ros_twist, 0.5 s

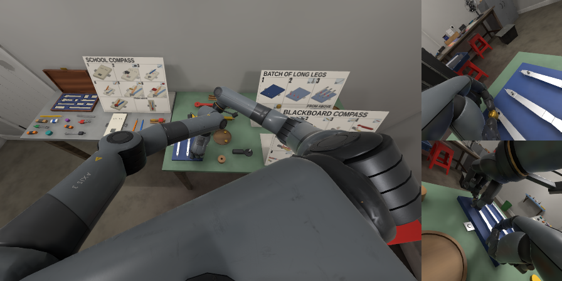R 516 -180 20, -2 15 -99, -12 98 15, 0, tips 35 77 94, 30 110 120, 6 40 65, -13 37 60. L 401 -83 24, 0 0 -100, 72 -69 0, 3, tips 17 -32 107, 25 -58 109, 6 -44 69, -13 -40 61. Base. Head -24 61. Camera 109 -26 696, 44 -19 -88, -40 -92 0

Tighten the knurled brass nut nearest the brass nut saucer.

right_twist: {linear: {x: 0.000, y: 0.000, z: 0.000}, angular: {x: 0.00, y: 0.00, z: 0.00}}
right_gripper: {position: 0.000}
right_thumb: {thumb_x: 0.000, thumb_y: 0.000, thumb_z: 0.000}
right_index: {index_x: 0.000, index_y: 0.000, index_z: 0.000}
right_middle: {middle_x: 0.000, middle_y: 0.000, middle_z: 0.000}
right_ring: {ring_x: 0.000, ring_y: 0.000, ring_z: 0.000}
left_twist: {linear: {x: 0.006, y: -0.005, z: 0.000}, angular: {x: 0.01, y: -0.01, z: 1.39}}
left_gripper: {position: 0.000}
left_thumb: {thumb_x: 0.000, thumb_y: 0.000, thumb_z: 0.000}
left_index: {index_x: 0.000, index_y: 0.000, index_z: 0.000}
left_middle: {middle_x: 0.000, middle_y: 0.000, middle_z: 0.000}
left_ring: {ring_x: 0.000, ring_y: -0.002, ring_z: -0.003}
cmd_vel: {linear: {x: 0.000, y: 0.000}, angular: {z: 0.000}}
head: {pan: 0.00, tilt: 0.00}
